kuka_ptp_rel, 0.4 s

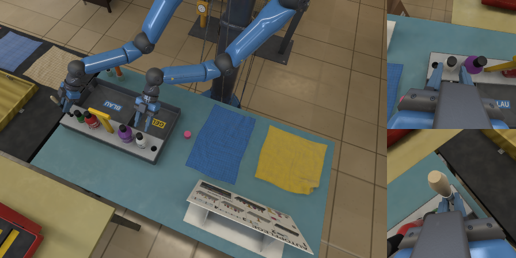R joints 35 32 67 5 -59 -9, 651 -594 953, 57 -30 -77, -46 -89 0, 15. L joints -46 35 71 -28 -74 42, 614 -189 1008, 67 -4 -75, -7 -100 0, 41. Torso joints 737. Base. Camera 973 182 1911, -43 -16 -89, -38 92 2

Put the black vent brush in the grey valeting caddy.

R: PTP_REL {A1 0.44, A2 -1.27, A3 1.91, A4 0.38, A5 -0.22, A6 -0.46}
R: GRIP(0.0)
L: PTP_REL {A1 -0.01, A2 -0.12, A3 0.26, A4 0.00, A5 -0.10, A6 -0.04}
